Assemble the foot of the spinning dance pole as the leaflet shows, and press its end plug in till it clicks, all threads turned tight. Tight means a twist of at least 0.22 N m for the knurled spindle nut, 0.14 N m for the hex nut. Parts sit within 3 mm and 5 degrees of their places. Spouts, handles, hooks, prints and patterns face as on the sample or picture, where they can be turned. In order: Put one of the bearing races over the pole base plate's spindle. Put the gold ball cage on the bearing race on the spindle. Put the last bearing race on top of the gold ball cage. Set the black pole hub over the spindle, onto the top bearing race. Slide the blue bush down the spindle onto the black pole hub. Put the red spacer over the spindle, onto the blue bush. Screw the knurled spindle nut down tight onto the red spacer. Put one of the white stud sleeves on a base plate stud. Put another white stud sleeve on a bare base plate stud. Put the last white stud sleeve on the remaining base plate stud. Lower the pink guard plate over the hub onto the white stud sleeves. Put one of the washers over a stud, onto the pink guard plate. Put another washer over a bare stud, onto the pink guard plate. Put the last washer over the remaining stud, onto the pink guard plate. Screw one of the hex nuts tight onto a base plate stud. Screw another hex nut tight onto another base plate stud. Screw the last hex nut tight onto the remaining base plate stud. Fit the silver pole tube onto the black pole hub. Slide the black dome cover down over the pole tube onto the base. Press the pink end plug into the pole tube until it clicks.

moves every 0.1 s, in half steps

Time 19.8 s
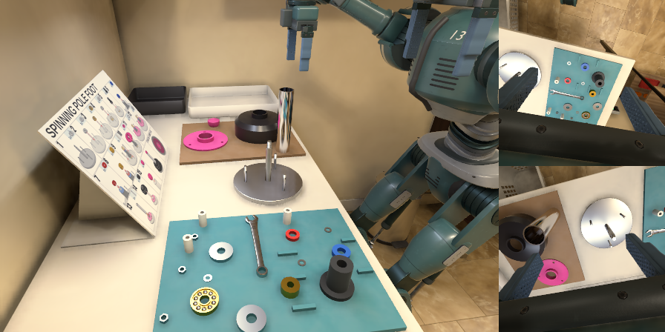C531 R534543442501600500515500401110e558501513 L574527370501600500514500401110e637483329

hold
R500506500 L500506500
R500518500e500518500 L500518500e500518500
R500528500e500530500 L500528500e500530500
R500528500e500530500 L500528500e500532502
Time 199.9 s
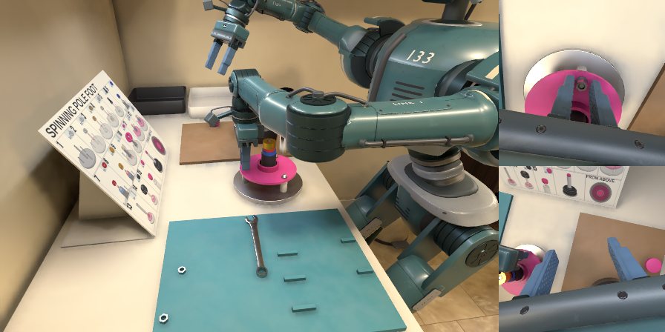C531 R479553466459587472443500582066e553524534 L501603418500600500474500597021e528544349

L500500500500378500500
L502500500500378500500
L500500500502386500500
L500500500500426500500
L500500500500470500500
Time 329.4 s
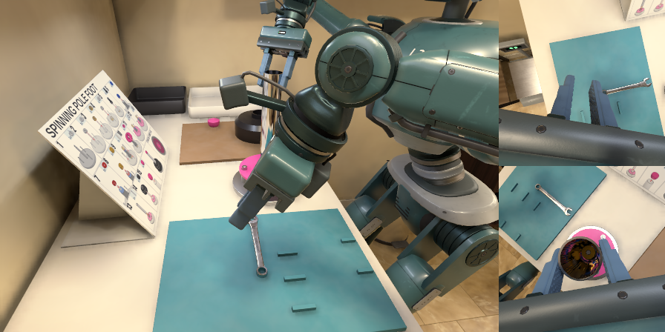C531 R517551421473585455414500552045e542506520 L501563322452587514529500596021e592525278

R505502507498500502500
R503504505
R504504503
R502504502
R502504502
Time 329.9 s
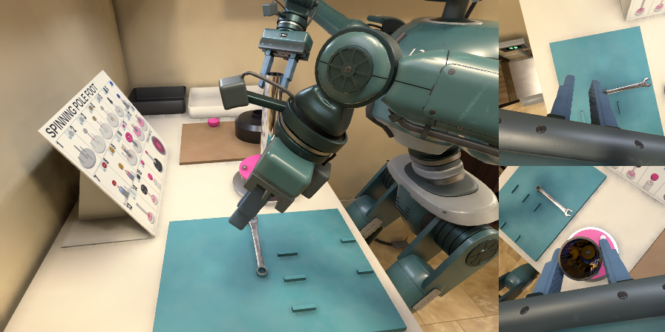C531 R517552421472584454414500552045e543508522 L501563321452587514529500596021e592525278

R502504502
R502504502 L500500500
R500498500500500500500 L500500500
hold
hold
hold
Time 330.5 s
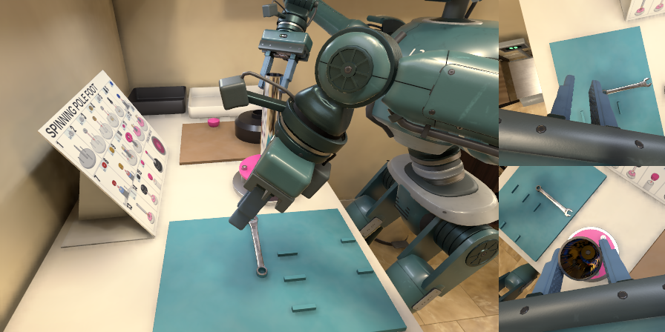C531 R517553422472584453414500552045e543508522 L501563322452587514529500596021e592525278

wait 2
R500498498
R499498496
R497498495
R497500495
R497498495
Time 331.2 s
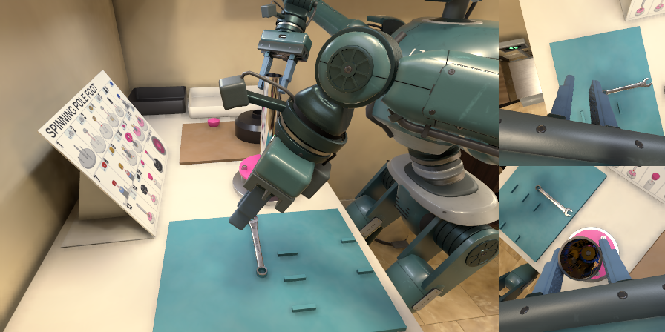C531 R517553421472584454414500552045e542508521 L501563322452587514529500596021e592525278

R497498493
hold
R497498493
R495498495498500502500
hold
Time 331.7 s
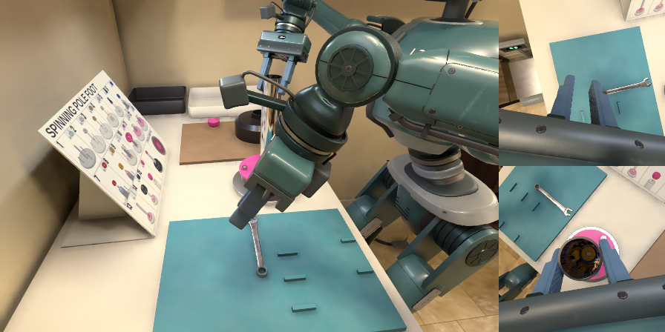C531 R516553420473585455414500552045e540507519 L501563322452587514529500596021e592525278

R498498498500500502500
R500498498500500502500
R500498500500500500500
hold
R500500500500500500500
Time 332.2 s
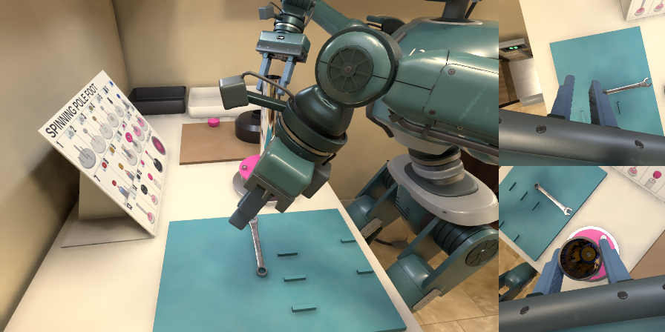C531 R516554420473586456414500552045e540507519 L501563322452587514529500596021e592525278

R500498500502500500500
R500498500
hold
hold
R500502500
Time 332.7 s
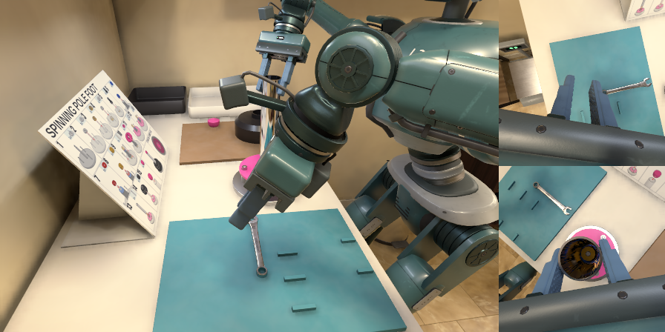C531 R516554420474586457414500552045e540506518 L501563322452587514529500596021e592525278

R500506500
R500510500
R500510500
R500510500
R500508500
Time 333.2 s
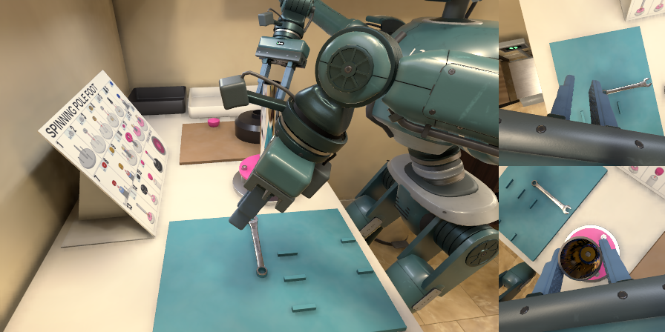C531 R516557419474586457414500552045e539507518 L501563322452587514529500596021e592525278

R500508500
R500510500
R500510500
R500510500
R500508500
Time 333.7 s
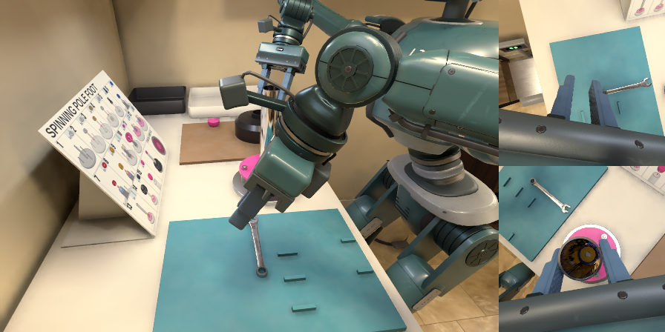C531 R516560419474586457414500552045e538508518 L501563322452587514529500596021e592525278

R502508500
R500508500
R500510502
R500510502
R500510500
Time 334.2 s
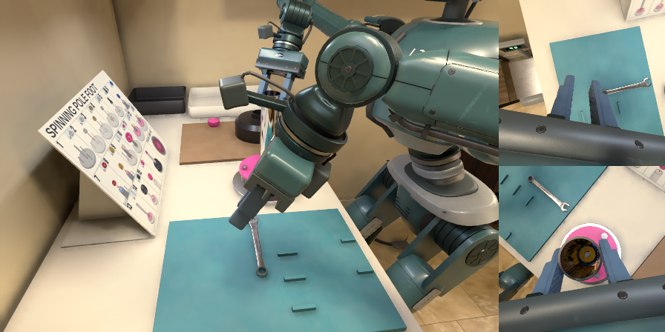C531 R516563419474586457414500552045e537510518 L501563322452587514529500596021e592525278

R500508500
R500508500
R500508500e500496498
R500510500
hold
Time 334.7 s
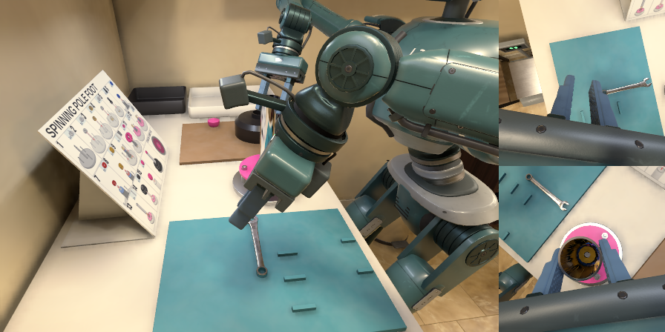C531 R516565419474586457414500552045e537509518 L501563322452587514529500596021e592525278

hold
hold
R500498500
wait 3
R500500500500500500510
R500500500500500500508
hold
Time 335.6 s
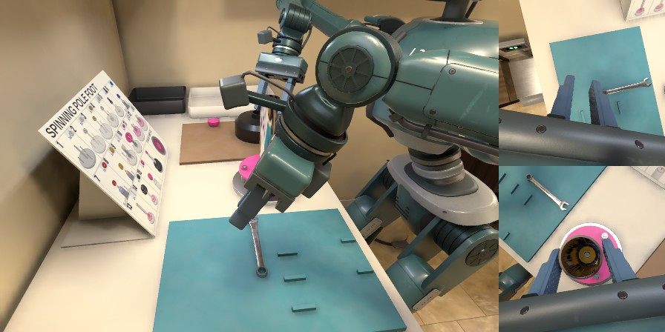C531 R516565419474586457414500552053e537510518 L501563322452587514529500596021e592525278

hold
hold
hold
R501494504
R508480513
R514458525
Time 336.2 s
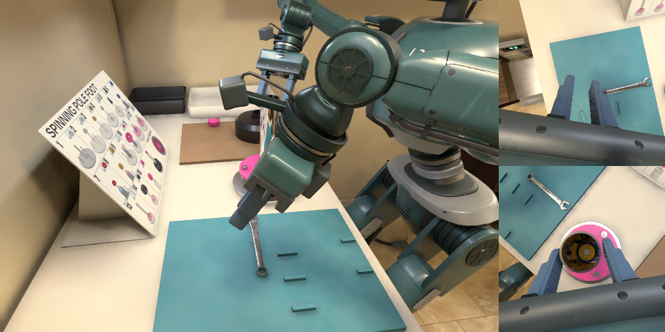C531 R517563421474586457414500552053e538510519 L501563321452587514529500596021e592525278

R520436540
R522424554498500502500
R519428570495500503500
R508450580493500503516
R490490588489500504500
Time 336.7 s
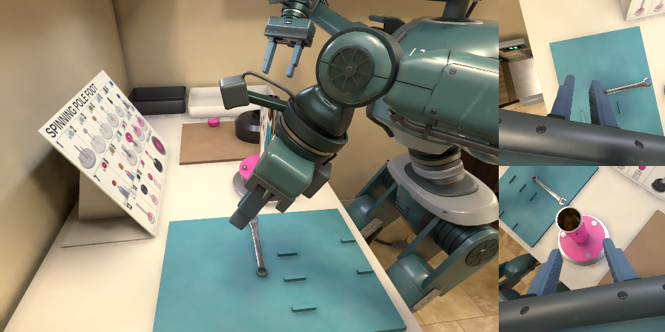C531 R520547437471584453414500552059e553516533 L501563322452587514529500596021e592525278

R478526590487500506500
R476550589487500508500
R479560584486500510500
R483564580486500510500e607602517
R487564581486500510500e607596503
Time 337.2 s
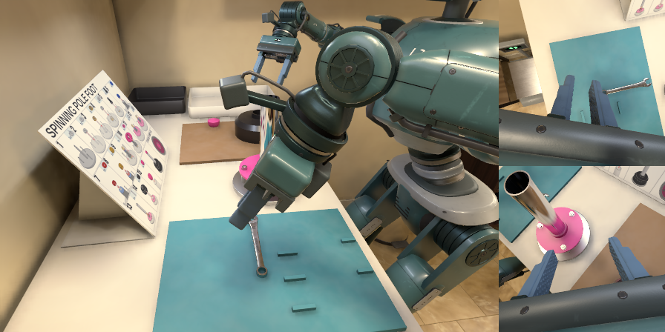C531 R515560459465574442414500551069e579543544 L501563322452587514529500596021e592525278

R489562581484500510500
R491564584484500510500
R493564582484500510500
R495564580486500510500e575554471
R495564580486500510500e560552469
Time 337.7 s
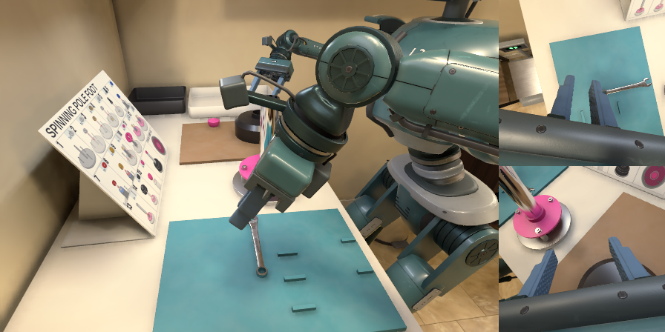C531 R513577481459561432414500551069e603562539 L501563322452587514529500596021e592525278

R495564580484500510500e545546471
R496562578484500510500e532538475
R497554568489500508500e519532481
R498540552491500507500
R499526532
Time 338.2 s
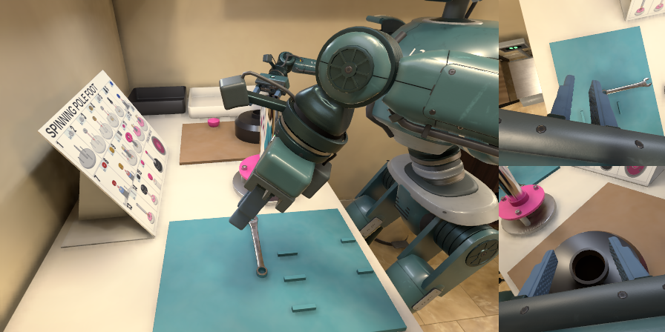C531 R512589497455550426414500552069e611572533 L501563322452587514529500596021e592525278

R500512514498500502500
R499504504
hold
hold
R500516498
